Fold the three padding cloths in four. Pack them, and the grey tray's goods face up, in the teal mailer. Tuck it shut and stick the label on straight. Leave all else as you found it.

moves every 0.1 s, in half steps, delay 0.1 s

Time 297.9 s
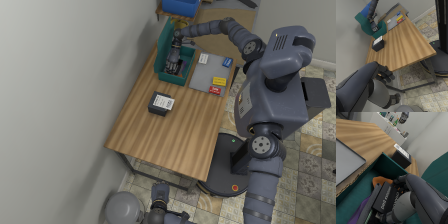C562 R507795487496599489469488406075t516501625i521590625m504591625r488591622l473586610e581718499 L494764281499600500493500400038t515480625i521427625m504427626r487427621l472424609e563701233

hold
hold
hold
Rt500507501i500496501m500498500r500499500l500501500
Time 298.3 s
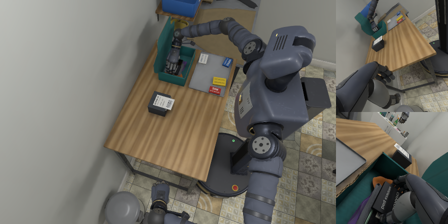C562 R507795487496599489469488406075t516500625i521590625m504591625r488591622l473586610e581718499 L494764281499600500493500400038t515480625i521427625m504427626r487427621l472424609e563701233

Rt501500500i500499500m500499500r500499500l500499500
Rt500499500i500501500m500502500r500502500l500501500
Rt500498500i500503500m500503500r500503500l500503499
Rt500497500i500504500m500504500r500505500l500504499
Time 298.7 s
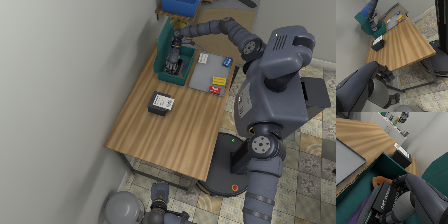C562 R507795487496599489469488406079t516498625i521592625m504592626r488592622l473587610e581718499 L494764281499600500493500400038t515480625i521427625m504427626r487427621l472424609e563701233

Rm500503500l500503499
Rt500497500r500502500
hold
Rt501499500
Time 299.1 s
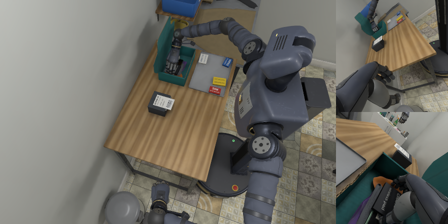C562 R507796487496599489469488406085t515495625i521595625m504595626r488596622l473589609e581718499 L494764281499600500493500400038t515480625i521427625m504427626r487427621l472424609e563701233

hold
hold
hold
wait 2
R498490501
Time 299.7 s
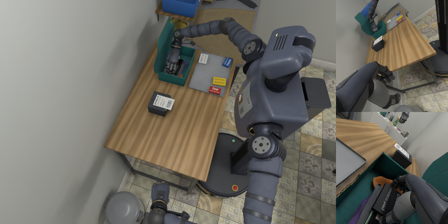C562 R507795487496599489469488406085t515495625i521595625m504595626r488596622l473589609e581718499 L494764281499600500493500400038t515480625i521427625m504427626r487427621l472424609e563701233

R498476501
R500460500t500501500i500503500m500502500r500502500l499505498
R502450499t499502500l499508497
R503446500t499501500
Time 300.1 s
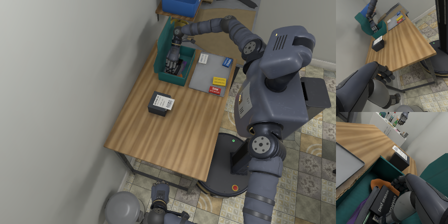C562 R507788487496599489469488406086t516496625i522597625m504597626r488597622l473591608e584714501 L494764281499600500493500400038t515480625i521427625m504427626r487427621l472424609e563701233

R507448499504500499500l499506497
R515450496
R520452493504500499500l500502499
R520462493504500499500
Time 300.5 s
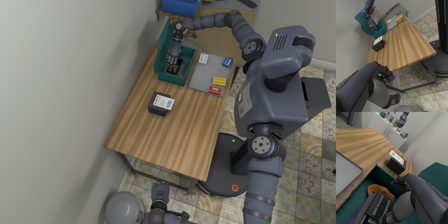C562 R510776486497600492469492405087t515496625i522598625m504597626r488598622l473595607e589707504 L494764281499600500493500400038t515480625i521427625m504427626r487427621l472424609e563701233

R516474494503498497500
R509486498
R503496500500500500500
R500500500
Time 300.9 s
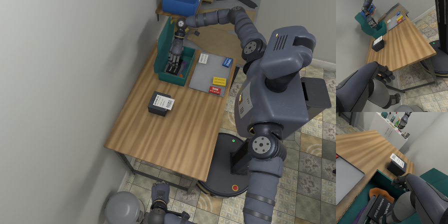C562 R512774486498600493469493405087t515496625i522598625m504597626r488598622l473596606e591704504 L494764281499600500493500400038t515480625i521427625m504427626r487427621l472424609e563701233

hold
R502500499t500503500i499496500m500496500r500496500l500496502
R513498497t500504500i499495500l500495502
R528496492502498499500t500504500i500495500m500495500r500496500
R548496488t500504500i500495500m500495500r500496500
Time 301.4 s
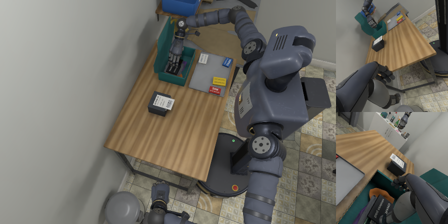C562 R514773485498600493469493405079t515499625i521594625m504594626r488594622l473591609e594702505 L494764281499600500493500400038t515480625i521427625m504427626r487427621l472424609e563701233

R564494483502498499500t500504500i500495500m500495500r500496500
R578494478502496499500t500504500i500497500m500497500r500496500
R586496474503496500500t500501500m500499500r500498500
R590498473503496500500t500506500i500497500m500498500
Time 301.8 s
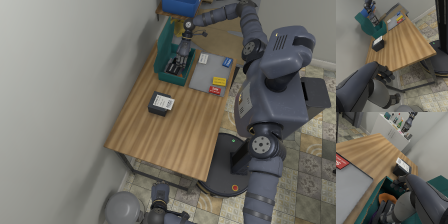C562 R531772480498600496472495404070t515504625i521589625m504589626r488589622l473590609e604689506 L495764281499600500493500400038t515480625i521427625m504427626r487427621l472424609e563701233

R590498473502496499500t500501500i500499500m500499500e548432491
R590500473500496497500t500505500i500497500m500498500
R589504475502496499500t500498500i500501500m500501500
R593512474502496499500
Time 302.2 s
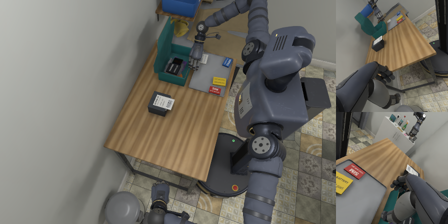C562 R548772475499600497474497403064t515508625i521586625m504587626r488589622l473590609e613675503 L494764281499600500493500400038t515480625i521427625m504427626r487427621l472424609e563702233

R595520472500494500500i500502500
R592528472500494500500
R586534474502496499500
R578540478502496499500
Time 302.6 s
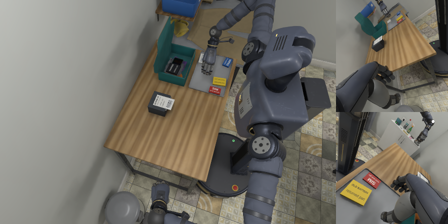C562 R570778468499600498478498403068t515505625i521588625m504588626r488589622l473590609e618668500 L495764281499600500493500400038t515480625i521427625m504427626r487427621l472424609e563702233

R568544481
R552552484499496498500
R537556487
R523550493500498500500
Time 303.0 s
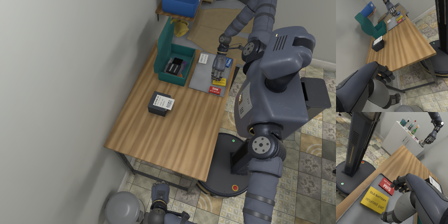C562 R581788465500600498480498402068t515505625i521588625m504588626r488589622l473590609e618672501 L495764281499600500493500400038t515480625i521427625m504427626r487427621l472424609e563702233

R513536497
R506520498
hold
hold
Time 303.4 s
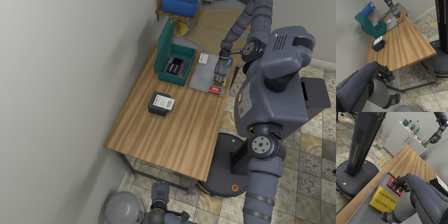C562 R583794464499600498481498402068t515505625i521588625m504588626r488589622l473590609e616676503 L494764281499600500493500400038t515480625i521427625m504427626r487427621l472424609e563702233

hold
R501504502
R501508504
R501512504
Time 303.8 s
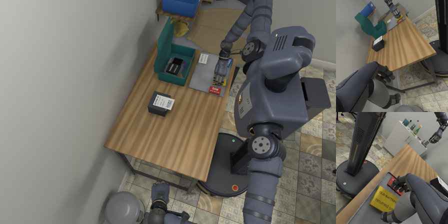C562 R583795465500600498481498402068t515505625i521588625m504588626r488589622l473590609e616677503 L494764281499600500493500400038t515480625i521427625m504427626r487427621l472424609e563702233

R500516503
R500520500502498499500
R500520500
R500516500
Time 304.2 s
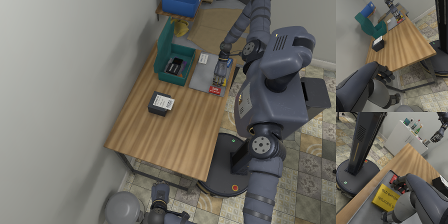C562 R583799465500600499482499402068t515505625i521588625m504588626r488589622l473590609e614680504 L494764281499600500493500400038t515480625i521427625m504427626r487427621l472424609e563702233

R500510500
hold
hold
R500500500
hold
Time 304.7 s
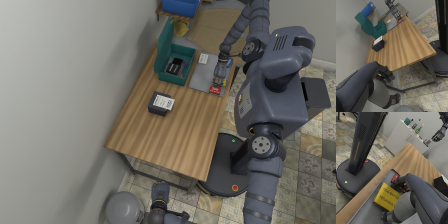C562 R583800465500600499481499402068t515505625i521588625m504588626r488589622l473590609e613681504 L494764281499600500493500400038t515480625i521427625m504427626r487427621l472424609e563702233

Rt500503500i500496500m500496500r500496500l500497500
Rt500504500i500495500m500495500r500495500l500496500
Ri500495500m500495500r500495500l499498500
Rt500503500i500495500m500495500r500495500l499501499
Rt500503500i500495500m500495500r500495500l499503498
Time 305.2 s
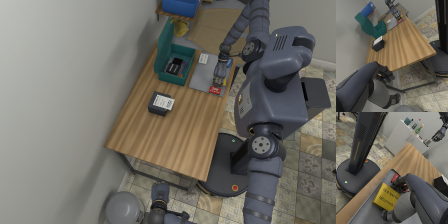C562 R583800465500600499481499402059t515509625i521582625m504582626r488582622l473582611e613681504 L494764281499600500493500400038t515480625i521427625m504427626r487427621l472424609e563702233

Rt500499500i500495500m500495500r500495500l499503498
Rt500503500i500499500m500500499r500495500l499498498
Rt500510499i500498499m500500499r500497500l499496498
Rt500517499i500496500m500499500r500499500
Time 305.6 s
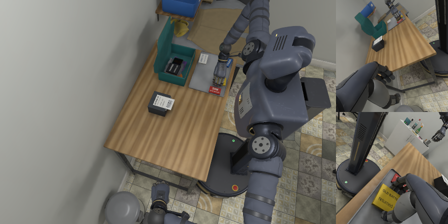C562 R583800465500600499482499402057t516509624i521581625m504581625r488580622l473579609e613681504 L494764281499600500493500400038t515480625i521427625m504427626r487427621l472424609e563702233

Ri500494500m500497500
Rt500515498i500491499m500494499l500498500
Rm500493499
Rt499515499i500491499m500494499
hold
Rt499516499
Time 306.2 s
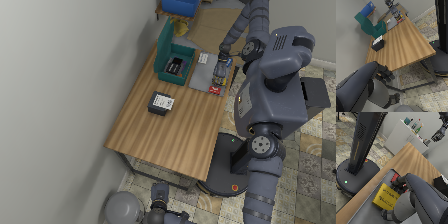C562 R583800465500600499481499402056t516510624i521580625m504580625r487580622l473577609e613681504 L494764281499600500493500400038t515480625i521427625m504427626r487427621l472424609e563702233

hold
hold
R500490500
R500476500498502501500
R498460501
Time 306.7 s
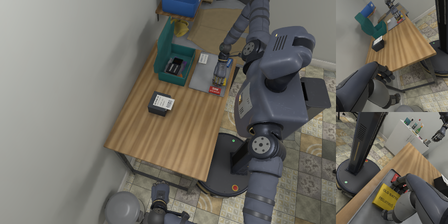C562 R583798465500600499481499402056t515510625i521580625m504580625r487580622l473576609e615679503 L494764281499600500493500400038t515480625i521427625m504427626r487427621l472424609e563702233

R497448503
R488438510500502500500
R477434517e518450484
R468446522499504498500
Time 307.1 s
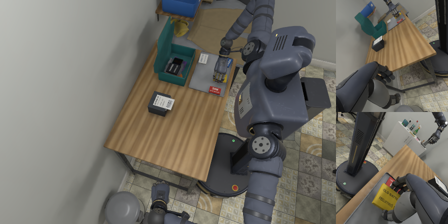C562 R581787467499600498480498402056t515510625i521580625m504580625r487580622l473576609e619669500 L495764281499600500493500400038t515480625i521427625m504427626r487427621l472424609e563702233

R463462524
R454472529498502501500
R448476531498502501500
R440480535
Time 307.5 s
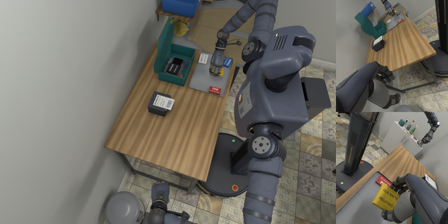C562 R571778473499600497478497403056t515510625i521580625m504580625r487580622l473576609e620668500 L494764281499600500493500400038t515480625i521427625m504427626r487427621l472424609e563701233

R437480537500504500500
R433482538
R430486541500502500500
R430490541498502501500
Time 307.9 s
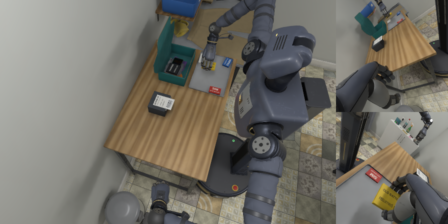C562 R557775482500600497476497403056t515510625i521580625m504580625r487580622l473576609e616673502 L494764281499600500493500400038t515480625i521427625m504427626r487427621l472424609e563701233

R430492541498504501500
R431494540
R433496538500502500500
R433500541500504500500
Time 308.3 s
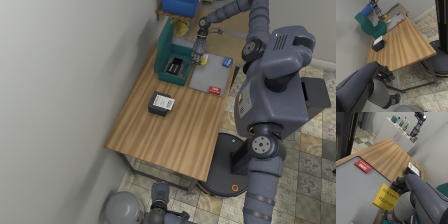C562 R542773490499600496474496404055t515510625i521580625m504580625r487580622l473576609e609683505 L494764281499600500493500400038t515480625i521427625m504427626r487427621l472424609e563701233

R431502543
R430504544498504501500
R428504542498504501500
R434506540501504502500
